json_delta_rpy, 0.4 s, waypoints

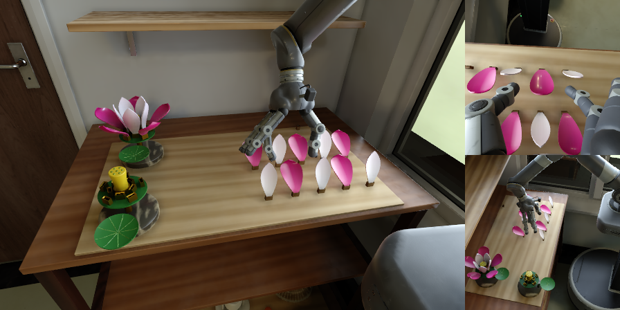R 533 119 113, -46 -2 -89, -8 100 2, 90, tips 0 -58 176, 30 125 157, 0 56 178, -30 125 157. Camera -1 347 488, 81 -10 -57, -11 -99 2

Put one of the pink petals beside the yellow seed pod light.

{"arm": {"position": {"x": -6.5, "y": 0.2, "z": -34.8}, "grip": 0.51, "thumb": {"thumb_x": 0.0, "thumb_y": 6.4, "thumb_z": 0.0}, "index": {"index_x": 0.0, "index_y": 0.2, "index_z": -0.3}, "middle": {"middle_x": 0.0, "middle_y": -7.8, "middle_z": 0.0}, "ring": {"ring_x": 0.0, "ring_y": 0.2, "ring_z": -0.3}}}
